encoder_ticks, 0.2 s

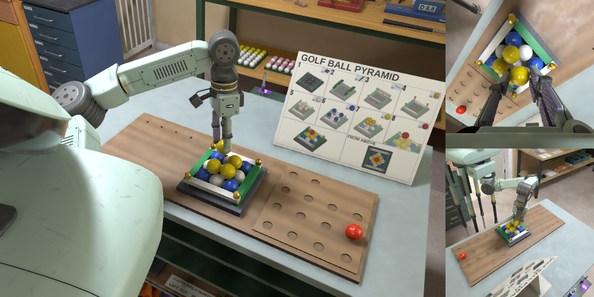R joints -32 104 68 98 65 107 166, 651 -166 135, -11 -7 -99, 86 50 -13, 38. Torso joints 593. Base. Camera -50 -296 703, 75 14 -64, 22 -98 4
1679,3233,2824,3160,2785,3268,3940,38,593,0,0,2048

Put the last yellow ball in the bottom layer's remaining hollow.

1665,3225,2840,3176,2793,3254,3947,28,594,0,0,2048
